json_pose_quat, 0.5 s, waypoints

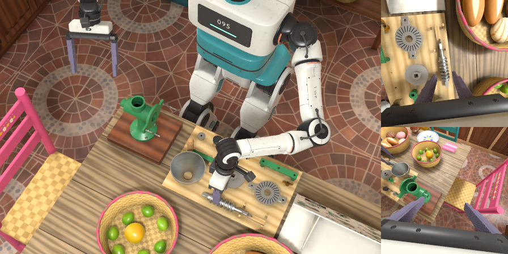R 477 -293 279, 43 25 -87, 44 -90 -5, 128. L 548 247 83, 12 1 -99, 99 12 12, 50. Base. Camera 1127 524 1664, -41 -27 -87, -55 84 -1
{"right": {"position": [0.477, -0.293, 0.279], "rotation": [0.080, -0.943, -0.211, -0.244], "gripper": 0.128}, "left": {"position": [0.548, 0.247, 0.083], "rotation": [0.040, 0.663, 0.746, 0.045], "gripper": 0.050}, "base": [0.000, 0.000, 0.000]}

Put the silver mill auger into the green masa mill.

{"right": {"position": [0.477, -0.292, 0.279]}, "left": {"position": [0.555, 0.248, 0.035], "rotation": [0.040, 0.663, 0.746, 0.046]}}
